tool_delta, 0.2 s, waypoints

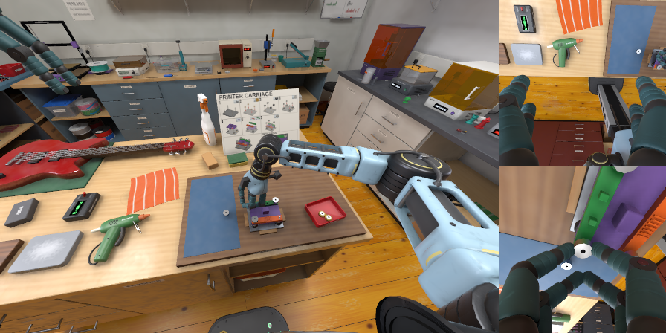R -5 494 316, -25 96 -13, 45 0 -89, 14, tips 18 -15 130, 19 16 131, -19 6 128, -19 -5 128. L -372 97 282, 0 100 0, 98 0 17, 112, tips 19 66 131, 19 -66 131, -19 -66 131, -19 66 131. Base. Head -10 45. Camera 1448, 0 71 70, 100 0 0

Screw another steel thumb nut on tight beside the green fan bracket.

R503491500521499572486t500513495i500479491m500490495r500510495 L500500500500500500500 B500500500
